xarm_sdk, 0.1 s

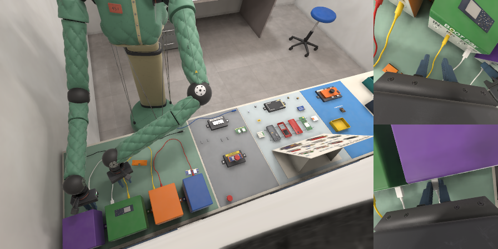R 1012 -191 877, 39 11 -91, 28 -96 1, 16. L 897 -26 922, 33 11 -94, 54 -84 10, 32. Base. Camera 1122 242 1949, -49 6 -87, 4 100 5
right.set_servo_cartesian([1011.5, -191.5, 877.3, 179.7, -24.0, 16.2])
right.set_gripper_position(122)
left.set_servo_cartesian([897.3, -25.7, 922.2, 174.2, -19.6, 34.8])
left.set_gripper_position(245)
base.move(0.0, 0.0, 0.0)

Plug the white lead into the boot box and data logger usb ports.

right.set_servo_cartesian([1010.7, -191.1, 876.6, 179.9, -24.3, 16.2])
right.set_gripper_position(1)
left.set_servo_cartesian([895.8, -25.6, 923.7, 174.1, -19.7, 34.9])
